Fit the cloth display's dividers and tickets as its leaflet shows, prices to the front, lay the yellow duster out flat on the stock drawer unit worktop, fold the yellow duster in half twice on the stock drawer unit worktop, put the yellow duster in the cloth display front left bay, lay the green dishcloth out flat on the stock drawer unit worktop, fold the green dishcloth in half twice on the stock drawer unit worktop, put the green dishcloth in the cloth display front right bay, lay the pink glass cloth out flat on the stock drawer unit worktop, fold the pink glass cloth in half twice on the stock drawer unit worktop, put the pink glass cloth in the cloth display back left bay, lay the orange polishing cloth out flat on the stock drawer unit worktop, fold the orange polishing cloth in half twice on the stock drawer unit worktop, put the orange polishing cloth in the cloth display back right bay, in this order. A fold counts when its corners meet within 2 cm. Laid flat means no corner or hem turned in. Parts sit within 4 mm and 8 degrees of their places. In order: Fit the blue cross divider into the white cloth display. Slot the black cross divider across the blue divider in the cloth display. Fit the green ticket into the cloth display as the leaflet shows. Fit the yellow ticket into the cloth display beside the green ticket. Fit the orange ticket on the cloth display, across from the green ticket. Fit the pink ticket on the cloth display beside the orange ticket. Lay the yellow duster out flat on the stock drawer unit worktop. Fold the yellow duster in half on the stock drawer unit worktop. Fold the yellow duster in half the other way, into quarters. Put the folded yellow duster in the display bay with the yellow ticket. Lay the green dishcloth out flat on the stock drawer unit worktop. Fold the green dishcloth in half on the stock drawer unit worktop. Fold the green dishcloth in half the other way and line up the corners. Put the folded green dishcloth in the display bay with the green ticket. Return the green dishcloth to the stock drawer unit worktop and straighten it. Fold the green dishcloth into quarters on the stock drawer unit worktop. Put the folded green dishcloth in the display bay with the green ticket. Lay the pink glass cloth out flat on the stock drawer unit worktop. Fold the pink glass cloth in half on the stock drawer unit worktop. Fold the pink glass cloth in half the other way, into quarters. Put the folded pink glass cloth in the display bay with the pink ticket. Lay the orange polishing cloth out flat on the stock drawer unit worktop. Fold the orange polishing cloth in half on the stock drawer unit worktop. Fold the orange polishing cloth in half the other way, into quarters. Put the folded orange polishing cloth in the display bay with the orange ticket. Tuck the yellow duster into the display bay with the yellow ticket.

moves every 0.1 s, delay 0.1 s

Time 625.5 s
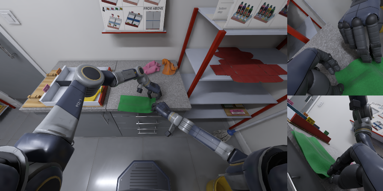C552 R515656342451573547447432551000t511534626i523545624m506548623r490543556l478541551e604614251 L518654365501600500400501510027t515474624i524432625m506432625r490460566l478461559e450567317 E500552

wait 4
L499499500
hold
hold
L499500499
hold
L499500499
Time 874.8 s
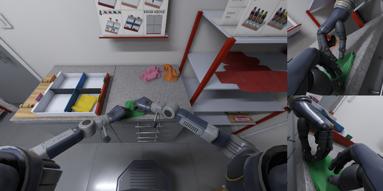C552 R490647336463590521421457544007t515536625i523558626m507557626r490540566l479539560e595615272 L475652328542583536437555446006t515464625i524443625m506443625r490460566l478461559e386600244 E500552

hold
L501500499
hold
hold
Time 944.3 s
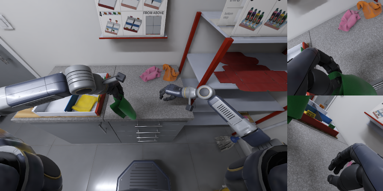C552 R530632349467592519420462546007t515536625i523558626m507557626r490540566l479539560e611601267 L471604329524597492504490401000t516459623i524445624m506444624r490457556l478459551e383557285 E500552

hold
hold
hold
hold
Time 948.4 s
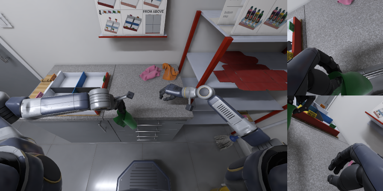C552 R530632348467593518420462546007t515536625i523558626m507557626r490540566l479539560e612601264 L472632323520596482518478404000t516459623i524445624m506444624r490457556l478459551e389569288 E500552

L501517513498498501500
L500514515
L501511517499500501500
L501510519498500501500
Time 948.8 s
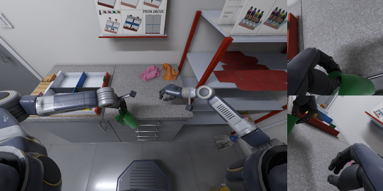C552 R530632348467593518420462546007t515536625i523558626m507557626r490540566l479539560e612601264 L472640330519596479521475405000t516459623i524445624m506444624r490457556l478459551e393573292 E500552

L501508520499500501500
L501508520499500501500e510500510
L501508520499501501500
L500508520499501501500
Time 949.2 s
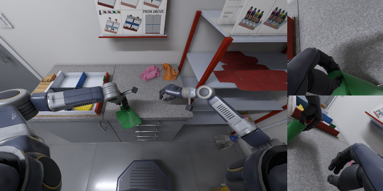C552 R530632348467593518420462546007t515536625i523558626m507557626r490540566l479539560e612601264 L472644339517596476521473406000t516459623i524445624m506444624r490457556l478459551e398573296 E500552

L501507520499500501500
L501507520500500502500
L501507519
L501506520500500501500e512500509
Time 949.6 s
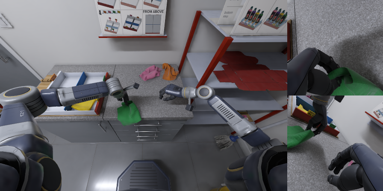C552 R530632348467593518420462546007t515536625i523558626m507557626r490540566l479539560e612601264 L472648349515596475520472406000t516459623i524445624m506444624r490457556l478459551e402575300 E500552

L501505520500500501500e513499510
L500504515
L500503510501500501500
hold
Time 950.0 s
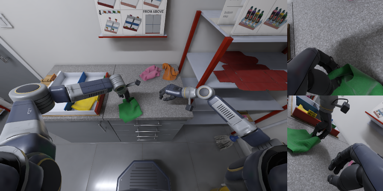C552 R530632347467593518420462546007t515536625i523558626m507557626r490540566l479539560e612601264 L472650356513596474521472406000t516459623i524445624m506444624r490457556l478459551e406575302 E500552

hold
hold
hold
hold
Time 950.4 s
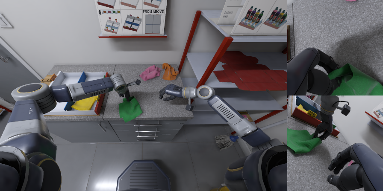C552 R530632347467593518420462546007t515536625i523558626m507557626r490540566l479539560e612601264 L473651357513596475521472406000t516459623i524445624m506444624r490457556l478459551e407575303 E500552

L502500501501503501500
L504501503503507501500
L505501504505510502500
L506502504506512502500
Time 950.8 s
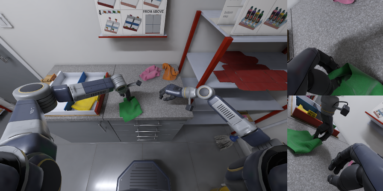C552 R530632347467593518420462546007t515536625i523558626m507557626r490540566l479539560e612601264 L474651359509597478513477404000t516459623i524445624m506444624r490457556l478459551e407575303 E500552

L507502504506513503500
L508502503507513503500e504498503
L508502503508513502500e502498502
L506503503507512501500
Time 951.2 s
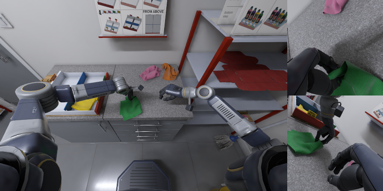C552 R530632347467593518420462546007t515536625i523558626m507557626r490540566l479539560e612601264 L477652361501599487494487401000t516459623i524445624m506444624r490457556l478459551e408574304 E500552

L504502502506509501500
L503501502504507501500i498507498
L502500501503504500500t501491497i499504499m499504498r500500502l500500501
L500499501503501499500t500501500i500498500m500498500r500501504l501502503
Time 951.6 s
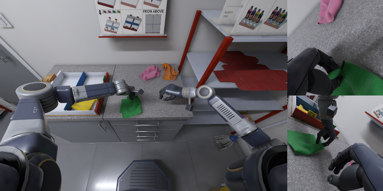C552 R530632347467593518420462546007t515536625i523558626m507557626r490540566l479539560e612601264 L479653363499600493483493402000t516459623i523445625m506444624r490457557l478459552e408575304 E500552

L499498502503501499500t499515502i501488501m500488501r500501506l501502505
L499496503t499510502i501494501m500494501r500501504l500501504
L498492502503502499500t500515501i500489501m500489501l500500502
L497487502504503499500t500508500i500494500m500494500r500500502l500500502
